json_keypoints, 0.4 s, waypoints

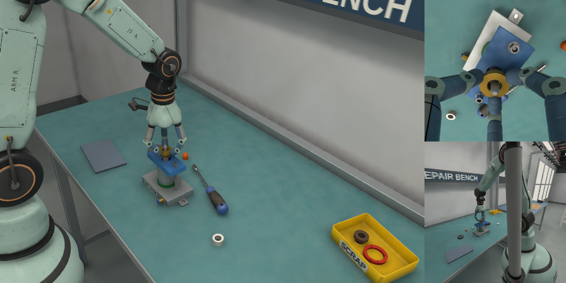R 362 -3 1002, 0 0 -100, 100 -4 0, 29, tips 0 -24 146, 20 11 145, -19 10 146. Base. Camera -123 -710 1591, 57 61 -55, 74 -67 3
{"arm": {"points": [361.6, -2.9, 1121.9, 337.3, -1.8, 1001.8, 386.6, -3.8, 1002.0], "thumb": [0.0, -23.8, 145.9], "index": [19.5, 10.9, 145.4], "middle": [-19.2, 10.4, 145.7]}, "base": [0.0, 0.0, 0.000]}

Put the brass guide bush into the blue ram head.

{"arm": {"points": [362.4, -4.3, 1111.4, 345.6, -3.5, 991.4, 380.0, -4.9, 991.5], "thumb": [0.0, -10.8, 140.1], "index": [3.5, 1.2, 137.4], "middle": [-2.4, 1.9, 137.0]}}
